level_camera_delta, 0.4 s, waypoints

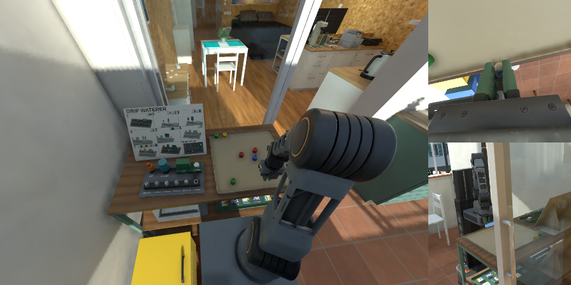R 254 615 351, 2 100 1, 100 -2 4, 13. Base. Head -7 47. Camera 693, 0 73 68, 100 0 0

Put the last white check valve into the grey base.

R341489499500499502487 B500500500
